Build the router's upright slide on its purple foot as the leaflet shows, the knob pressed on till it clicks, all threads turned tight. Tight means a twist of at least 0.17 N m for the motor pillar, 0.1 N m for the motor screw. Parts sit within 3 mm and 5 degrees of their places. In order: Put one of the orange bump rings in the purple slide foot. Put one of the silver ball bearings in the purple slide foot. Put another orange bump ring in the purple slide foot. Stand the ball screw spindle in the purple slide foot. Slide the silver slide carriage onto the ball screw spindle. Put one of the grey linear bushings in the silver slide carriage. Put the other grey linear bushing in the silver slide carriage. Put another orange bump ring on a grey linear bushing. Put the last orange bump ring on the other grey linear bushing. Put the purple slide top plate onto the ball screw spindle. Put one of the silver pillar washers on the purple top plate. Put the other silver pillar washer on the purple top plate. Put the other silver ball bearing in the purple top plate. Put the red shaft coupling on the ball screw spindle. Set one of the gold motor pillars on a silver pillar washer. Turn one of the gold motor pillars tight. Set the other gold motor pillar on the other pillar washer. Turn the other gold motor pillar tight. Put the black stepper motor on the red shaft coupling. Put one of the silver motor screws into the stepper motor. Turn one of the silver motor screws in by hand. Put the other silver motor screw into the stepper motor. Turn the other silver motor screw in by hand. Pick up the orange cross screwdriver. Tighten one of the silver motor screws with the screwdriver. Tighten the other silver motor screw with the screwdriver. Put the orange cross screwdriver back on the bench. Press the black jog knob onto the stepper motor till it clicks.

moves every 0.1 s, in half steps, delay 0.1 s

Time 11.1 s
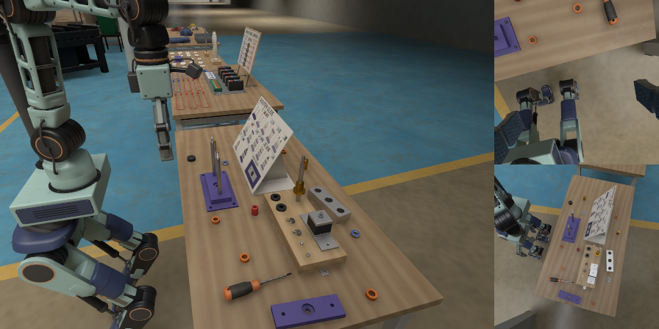C532 R455572394501600500526500403138e376502433

hold
R500494500
R500480500e500482500
R500464500e500464500
R500454500e500456500
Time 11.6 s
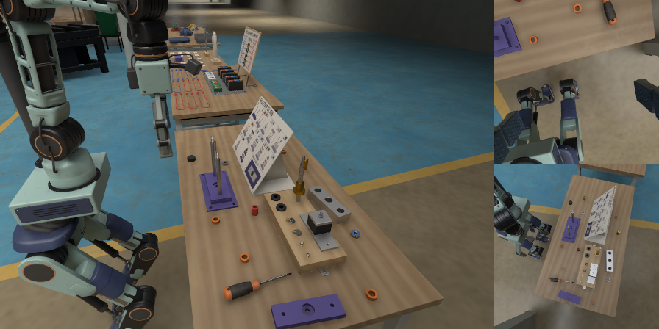C532 R455569394501600500526500403138e376501433

R500454500e500458500
R500460500e500460500
R500474500e500462500
R500490500
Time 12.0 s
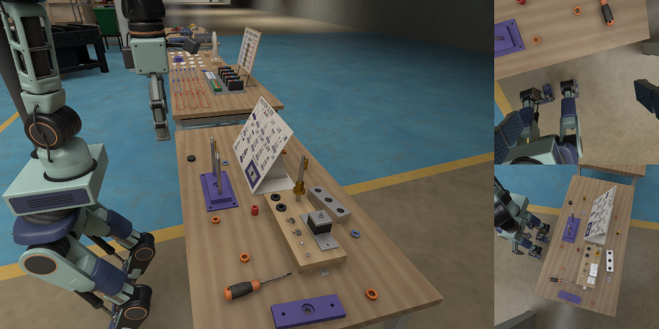C532 R455560394501600500526500403138e376492433

hold
hold
hold
hold
R503522511501500498500
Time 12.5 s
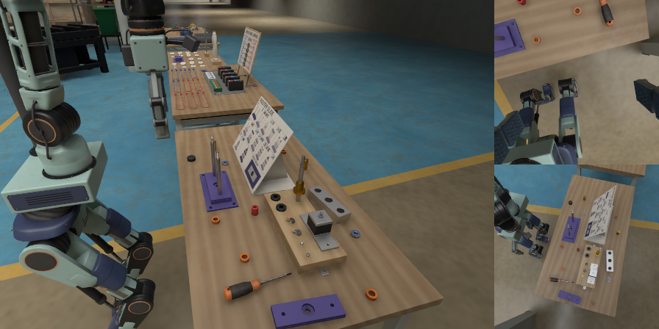C532 R455559394501600500526500403138e376489433

R508546523502498497500
R512572532503496495500
R512588536504494493500
R512596536506492490500
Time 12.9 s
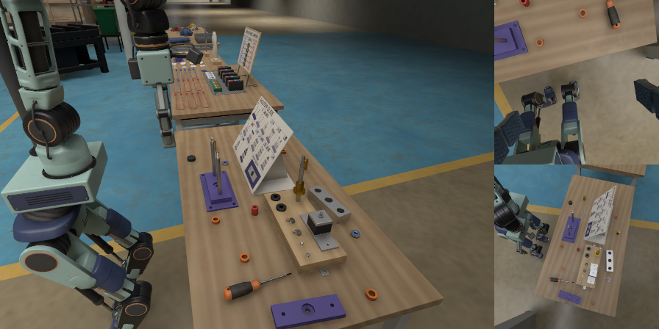C532 R457568398503600502527501404138e376489434

R513596539505492487500
R513596539505492487500
R513596539508492486460
R514596537508492486460
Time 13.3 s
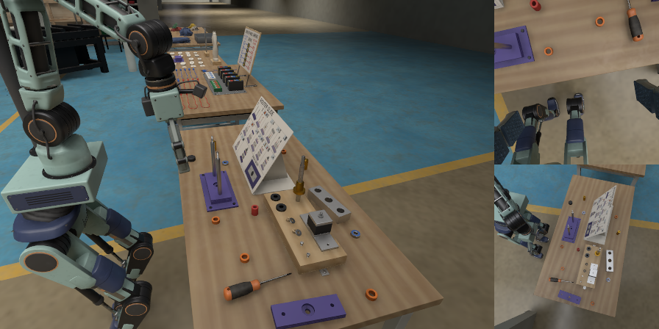C532 R460589406510599506533502406138e377489434

R512596536506490485460
R513598539507490483460
R514596537507492483460
R514596537507492483460
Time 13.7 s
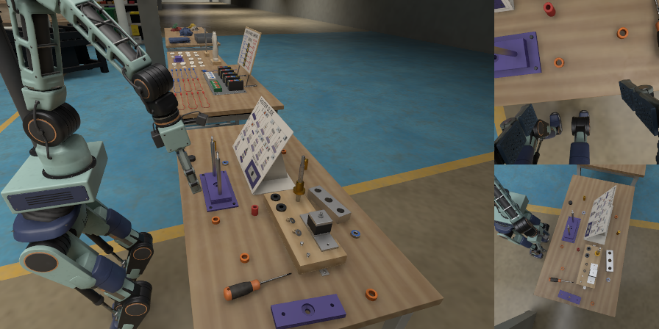C532 R463611414520597512540503408104e384491434

R514596537506492485460
R514598537504492484470
R513592535503492486500
R509580530503494490500
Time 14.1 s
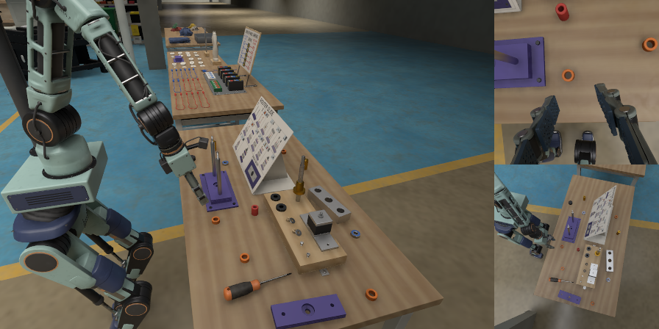C532 R466632423530594517545502411046e397495431

R510564524502496492500e547534444
R510558524502496492500e543538439
R511552522504496493500
R510548519
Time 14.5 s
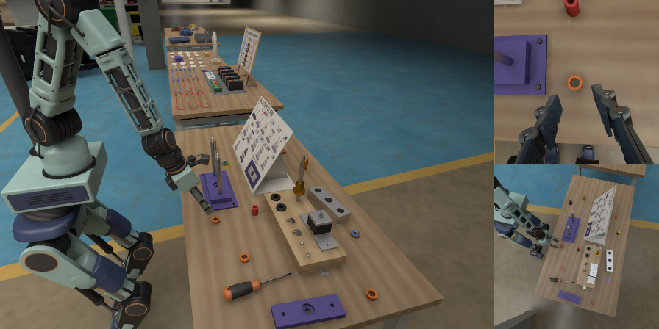C532 R468648428535592519549500413045e409503419

R508532511e536524506
R504514505499500497500e517510507
Re503502504
hold
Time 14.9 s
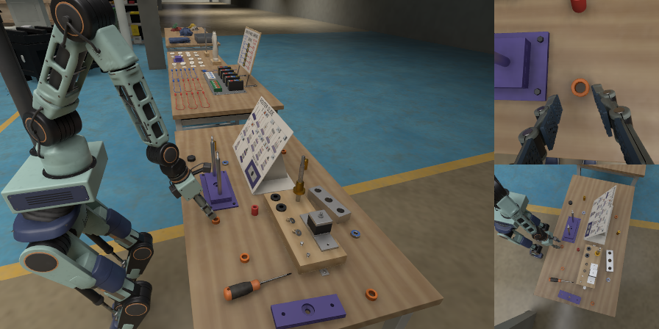C532 R470655431536591521549500413045e416508417

hold
R505504498
R513514498e519512511
R518526501501500498500e534520526
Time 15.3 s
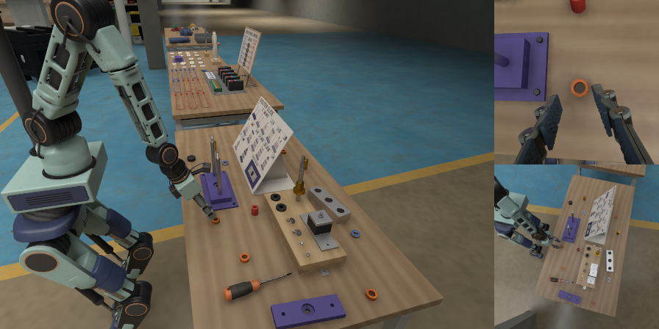C532 R470655431537591521549500413045e416509418

R517534507e542528535
R515532506e540528536
R511528504
R507518504
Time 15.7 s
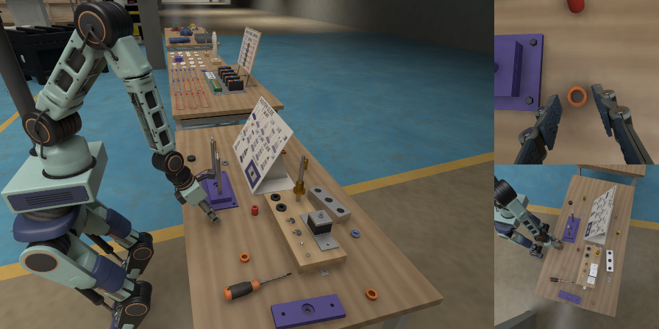C532 R473661432537590521550500413045e424514423

hold
hold
R500498500498500499471
R500500500
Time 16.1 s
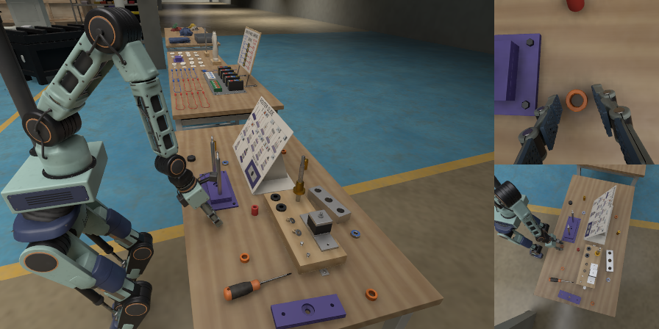C532 R474664432537590521549500413045e427516425

R500500500500500500500
hold
hold
hold
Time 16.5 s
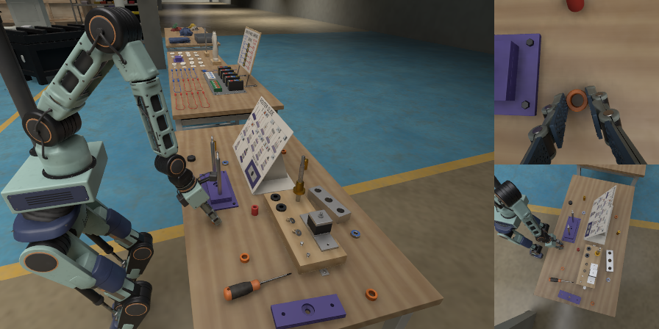C532 R474664432538590521549499413027e427516426

hold
hold
R500478500
R500450500500502500500
R498424503500506500500
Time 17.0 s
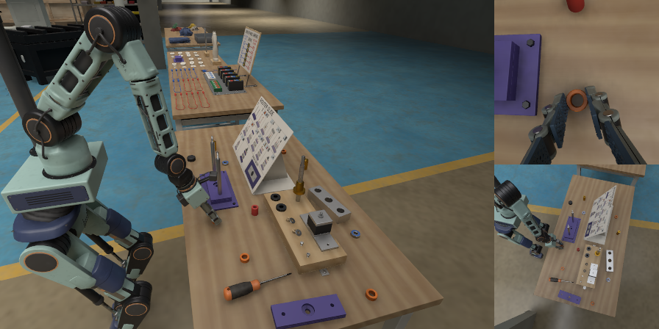C532 R475663432538590521549499413027e425515425

R499410506502508501500
R501404507500510500500
R502406508500510500500e420446545
R501406519502512501500
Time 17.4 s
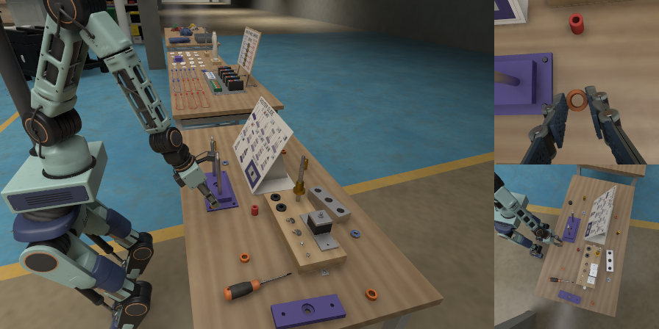C532 R474644433539590518544499410027e408502423

R501404528501514503500
R501408535499514502500
R502414547500512500500
R504428562500512500500
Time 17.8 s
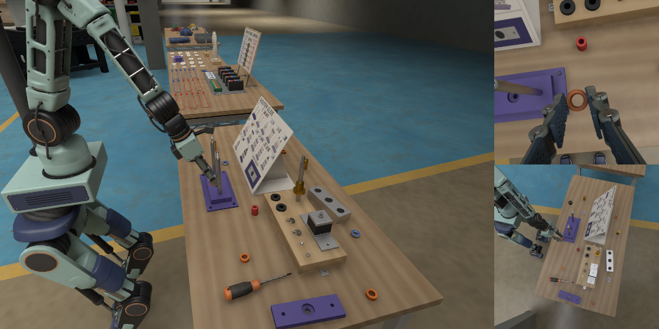C532 R474623439540590515536500407027e391493437

R505442574500512500500
R505458578500510500500
R504468575502508501500
R503480561502506501500
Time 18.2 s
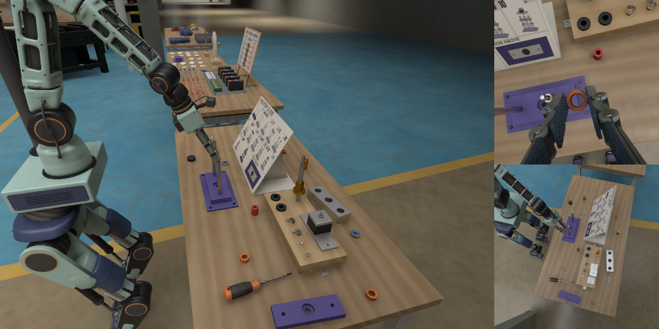C532 R475610454541590512528499404027e379490442

R503490545
R500496525501502498500
hold
hold
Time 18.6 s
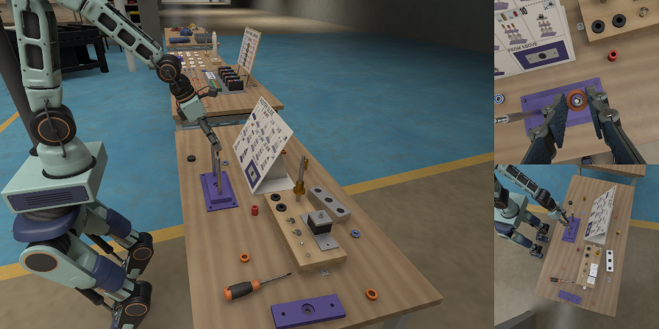C532 R476607464542590511525500403027e378490444

R501500498502500501500
hold
hold
R499510502
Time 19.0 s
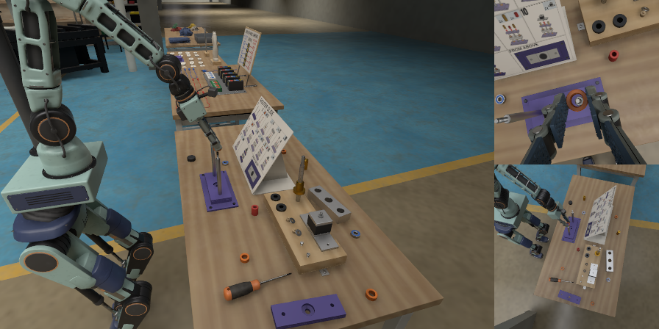C532 R476607464542590511525500403027e378490444

R498520503
R499534502
R500542500
R501540498
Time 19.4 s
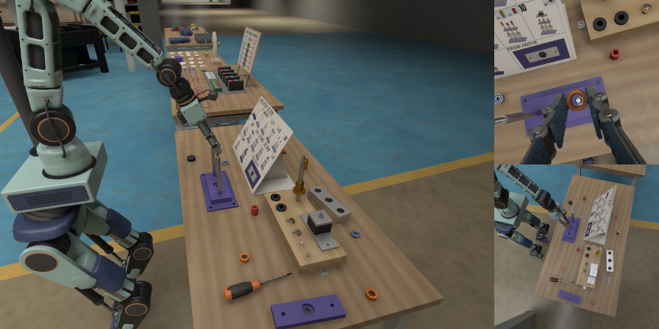C532 R476610464542590511525500403027e381490445

R500534500
R500542500
R500560500
R500574500
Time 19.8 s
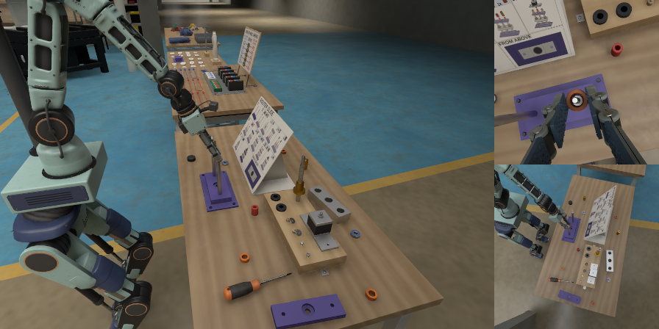C532 R476620464542590511525500403027e388492448

R500582500
R498586499500500500500
R500584500
R500586500500500500500
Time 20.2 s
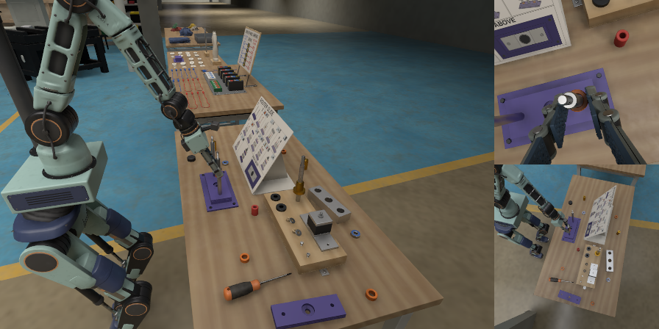C532 R476638464542590511525500403027e404498446

R500582500
R500564500
R500542500
R500518500
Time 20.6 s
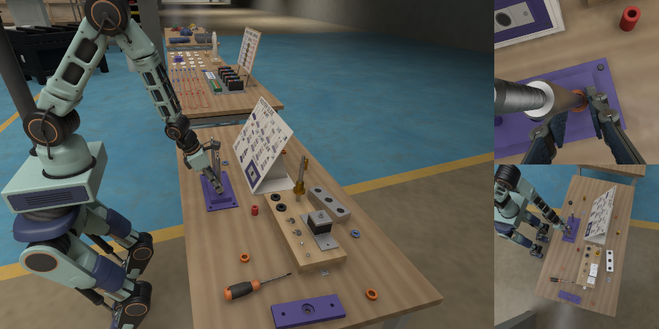C532 R476653464541590510525500403027e420509442

hold
R500502500
hold
R500502500500500500513
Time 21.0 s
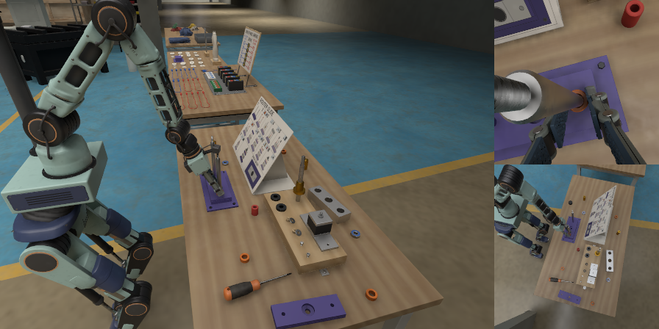C532 R476657464542590510525500403027e422511441

hold
hold
hold
hold
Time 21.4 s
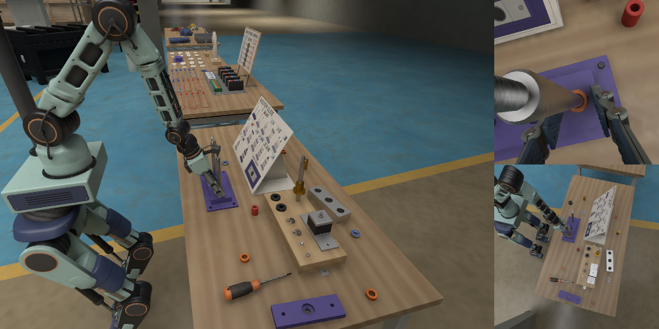C532 R476657464542590510525500403040e422511441

hold
R489478499
R477456496499500502500
R467438498498500503500
R460430503499500506500
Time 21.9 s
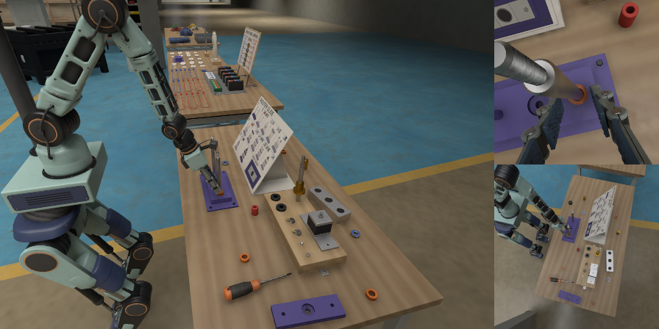C532 R474652463541590510525500403040e417507442

R454434513498500508500
R451442523497500510500
R449456538497500510500e417474555
R448472549497500510500
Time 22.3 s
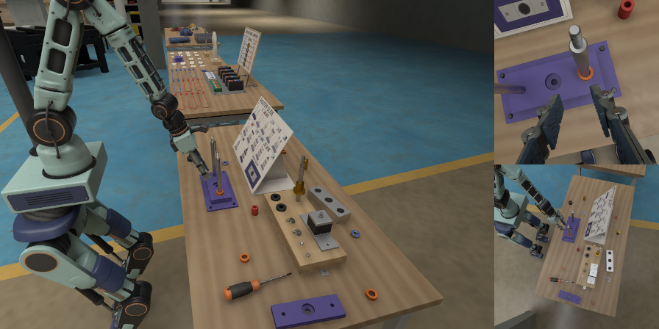C532 R463637467536593509525500403040e398496450

R448488556496500511506
R449504575496500511500
R452518590497500514500
R466526598496500516500
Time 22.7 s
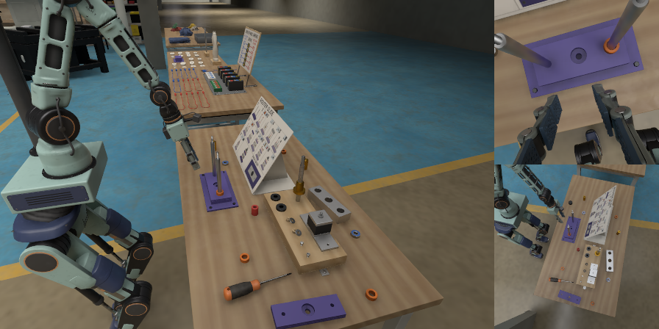C532 R451635482528596507525500403046e386494461

R488528601496500516500
R512528603497500514500
R533526596498500515500e547548560
R554524587498500515500e559554551
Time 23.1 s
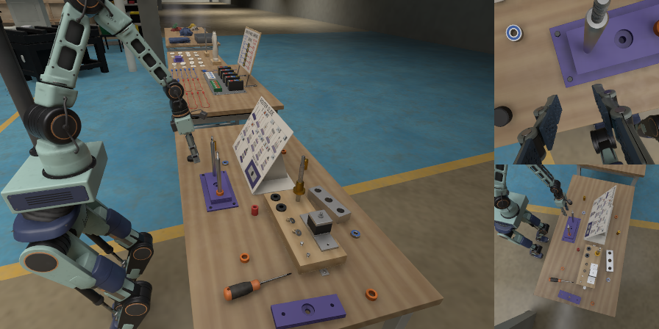C532 R451641503517598504525499403046e388502477

R569524582498500515500
R575526576498500512500
R577528572499500511500
R577534568500500509500
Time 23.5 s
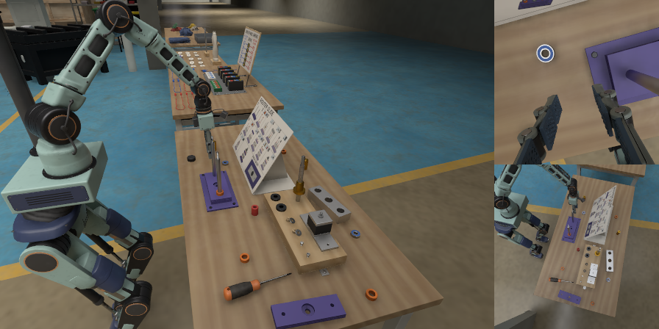C532 R465647520506600501524499403046e401515489

R568542558501500507500
R547544540502498505500
R525538521
R511520509
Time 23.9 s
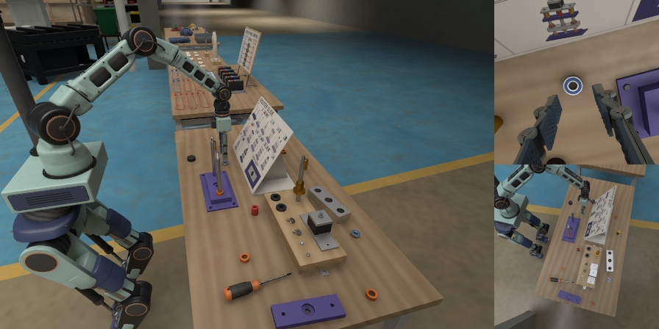C532 R477655531500600499525499403046e414533496

hold
hold
hold
R498518499
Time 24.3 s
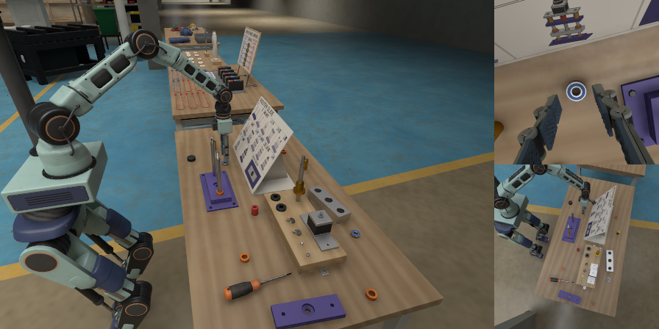C532 R478657532501600500525500403046e415536497

R498534499
R500538500
R502530501
R500518500
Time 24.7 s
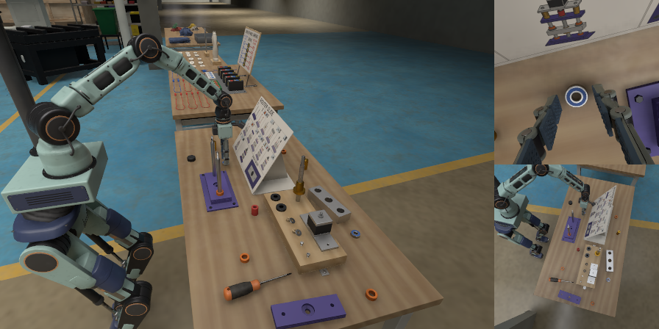C532 R478663532501600500525500403046e416539498

hold
hold
R500498500500502500472
hold
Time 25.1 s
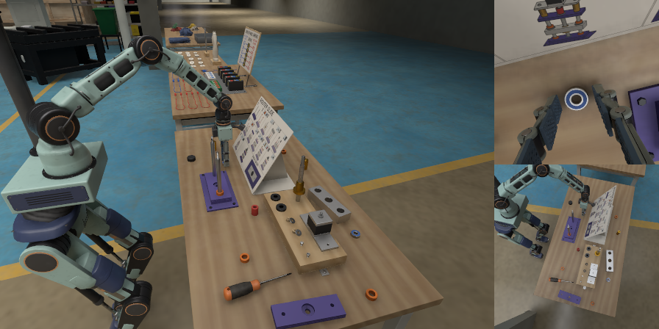C532 R478665532501600500525500403046e417540498

R500500500
hold
hold
hold
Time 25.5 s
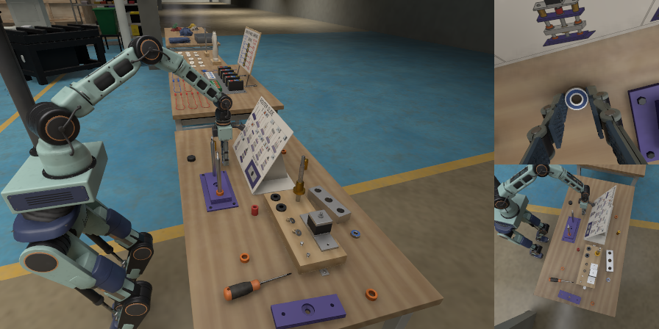C532 R478665532501600500525500403030e417540498

hold
hold
R502484497
R505466491
R513448473
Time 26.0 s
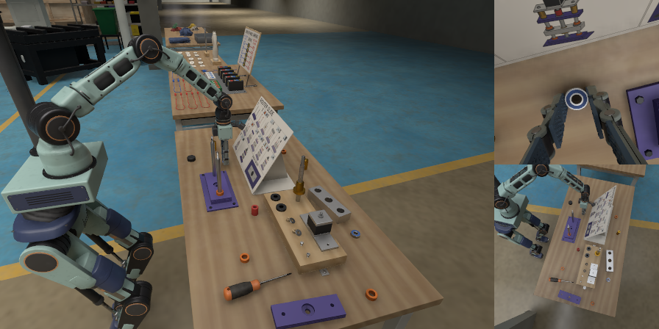C532 R478662531501600501525500403030e417539498

R523442451
R534440434
R538446423
R541454418
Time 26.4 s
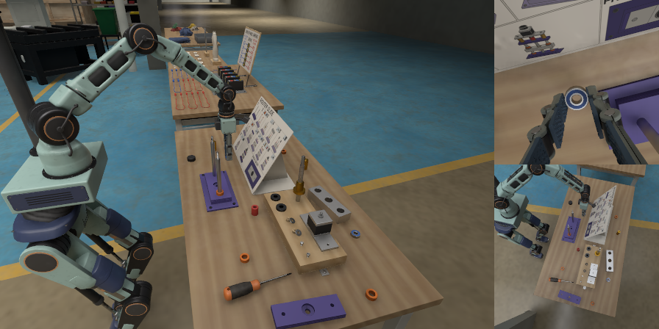C532 R483652522501600501525500403030e417531491

R541458413
R539458409e510474457
R530460409e506474460
R514466416
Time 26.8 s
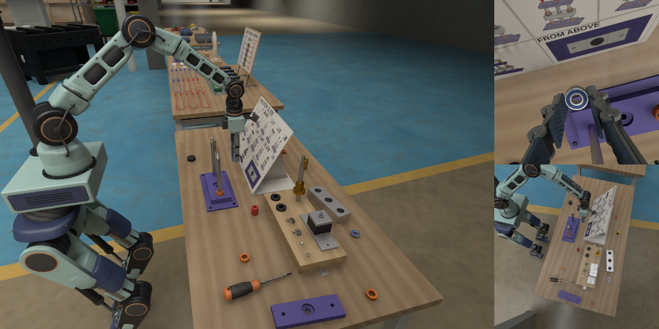C532 R492641501501600501525501403030e420524481

R495474422
R470486438
R450498454
R434516470
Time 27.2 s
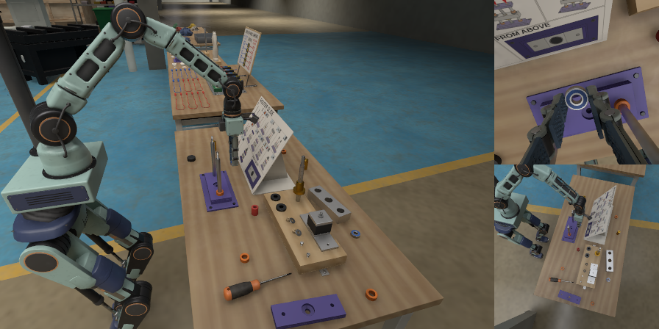C532 R489636485501600501524501403030e418517473

R428534478
R440552485
R458566488
R476566494
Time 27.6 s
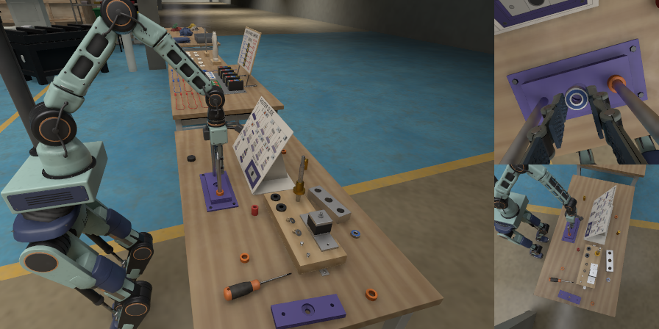C532 R476643481501600501524500403030e413512471

R489554496
R497528498
R498510499
hold
